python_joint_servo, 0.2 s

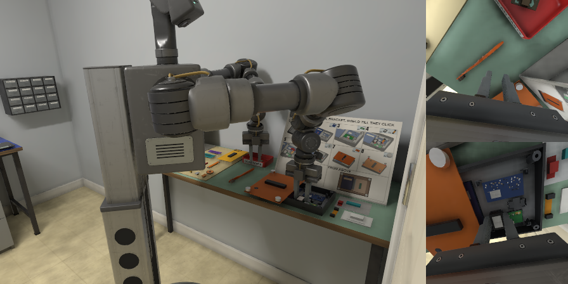R joints 94 -1 -118 91 -62 4 -41, 483 -21 827, 0 0 -100, 68 -73 0, 27. L joints 99 34 -114 133 -71 -7 84, 385 231 882, 0 0 -100, 98 -20 0, 24. Torso joints 722. Base. Camera 83 -805 1299, 11 95 -30, 99 -13 -4
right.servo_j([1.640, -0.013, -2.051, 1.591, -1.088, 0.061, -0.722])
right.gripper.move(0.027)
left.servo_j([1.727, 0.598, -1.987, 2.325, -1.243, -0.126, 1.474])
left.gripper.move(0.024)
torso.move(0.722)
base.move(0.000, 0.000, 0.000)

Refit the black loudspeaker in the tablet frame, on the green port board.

right.servo_j([1.630, -0.015, -2.057, 1.580, -1.084, 0.058, -0.729])
right.gripper.move(0.000)
left.servo_j([1.726, 0.599, -1.987, 2.322, -1.242, -0.125, 1.471])
